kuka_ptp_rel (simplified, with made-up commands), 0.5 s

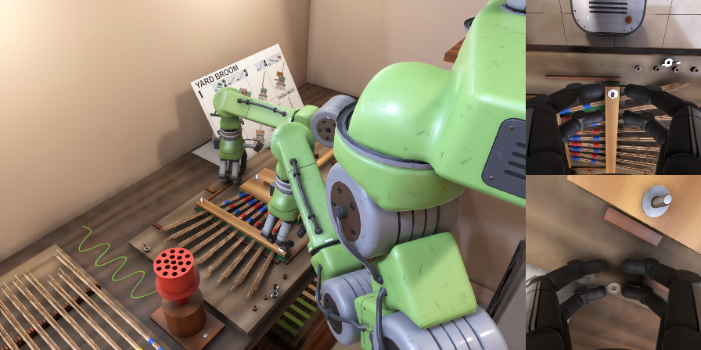R joints -7 37 36 18 36 -110 -75, 657 -123 16, 0 0 -100, -47 89 0, 18, tips 18 -17 131, 18 17 131, -18 17 131, -18 -17 130. L joints -32 -49 91 77 106 163 49, 334 39 95, 0 0 -100, 0 100 0, 22, tips 18 19 131, 18 -19 131, -18 -19 130, -18 19 130. Torso joints 661. Base. Camera -34 554 748, 52 -61 -60, -77 -64 -2

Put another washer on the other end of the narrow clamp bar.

R: GRIP(20.3)
L: PTP_REL {A1 -0.11, A2 -0.24, A3 0.44, A4 -0.14, A5 -0.22, A6 0.23, A7 -0.11}
L: GRIP(50.7)
L: SET_thumb({thumb_x 0.0, thumb_y 19.9, thumb_z 13.8})
L: SET_index({index_x 0.0, index_y -22.9, index_z 15.1})
L: SET_middle({middle_x 0.0, middle_y -22.3, middle_z 16.1})
L: SET_ring({ring_x 0.0, ring_y 22.5, ring_z 16.1})
